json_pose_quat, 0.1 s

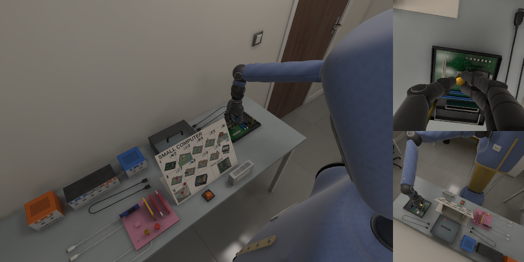R 728 -593 79, 0 -1 -100, 100 0 0, 8, tips 0 -16 176, 15 14 177, -15 15 177. Base. Camera 135 196 1065, 52 -42 -74, -65 -76 -3
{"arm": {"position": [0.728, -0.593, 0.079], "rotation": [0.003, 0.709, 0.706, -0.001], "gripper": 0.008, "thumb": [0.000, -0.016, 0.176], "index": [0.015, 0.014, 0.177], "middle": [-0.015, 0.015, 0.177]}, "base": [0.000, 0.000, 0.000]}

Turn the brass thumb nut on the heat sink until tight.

{"arm": {"position": [0.729, -0.591, 0.079], "rotation": [0.002, 0.837, 0.547, -0.002], "gripper": 0.000, "thumb": [0.000, -0.011, 0.173], "index": [0.015, 0.011, 0.176], "middle": [-0.015, 0.012, 0.176]}, "base": [0.000, 0.000, -0.001]}
